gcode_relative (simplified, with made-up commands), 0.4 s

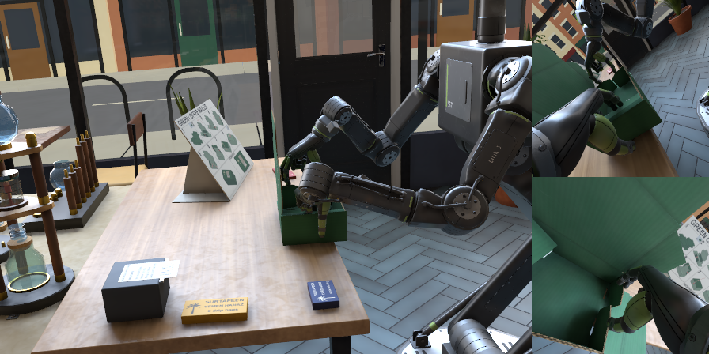R 498 -115 868, 2 1 -100, 99 -11 2, 67, tips 13 6 124, 24 87 125, 6 88 125, -10 40 66, -21 39 59. L 485 124 839, -2 -30 -95, 4 95 -30, 71, tips 15 -5 124, 24 -91 125, 6 -91 125, -10 -41 66, -22 -39 60. Base. Camera 640 1321 1329, -3 -96 -29, -100 5 -7

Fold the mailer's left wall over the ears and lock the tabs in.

T1 G91 G1 X-0.2 Y-0.4 Z0.1 A0.0 B0.0 C0.0 S71.0
T1 M100 (thumb) 1.7 -0.5 0.9
T2 G91 G1 X-5.7 Y7.6 Z-8.4 A5.6 B-0.3 C0.2 S68.7
T2 M100 (middle) -0.3 1.5 0.3
